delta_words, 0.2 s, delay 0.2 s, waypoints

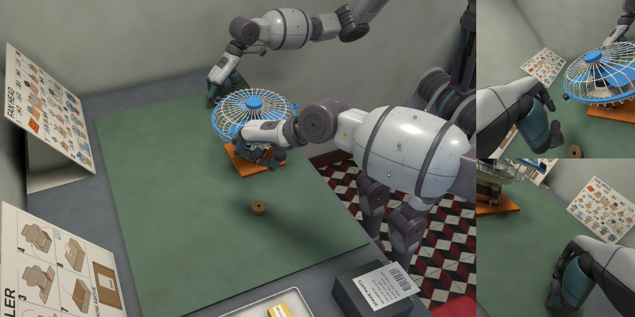R -69 834 1207, 1 100 0, -80 0 -60, 15, tips 24 33 133, 26 84 135, 8 54 93. L 25 685 727, -19 98 9, 89 21 -41, 11, tips 24 -36 134, 26 -80 136, 9 -54 92. Base. Camera 844, -1 68 73, 100 2 0

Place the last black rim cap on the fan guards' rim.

R left 1 tipaway 0 close 3t500503500i500497500m501500498 L right 0 tipaway 0 close 1t500500500i500500500m500500500 B500500500
